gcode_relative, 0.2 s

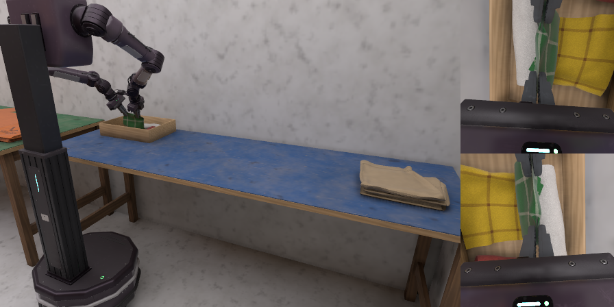R 553 39 123, 44 31 -84, 89 1 46, 4. L 553 134 124, 44 -30 -85, -89 0 -46, 3. Base. Camera -943 -1270 576, 85 39 -35, 41 -91 0

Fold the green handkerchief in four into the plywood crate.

T1 G91 G1 X5.7 Y-0.3 Z4.1 A0.0 B0.0 C0.0 S0.0
T2 G91 G1 X5.2 Y-0.2 Z4.4 A-0.3 B-0.3 C-0.1 S1.8
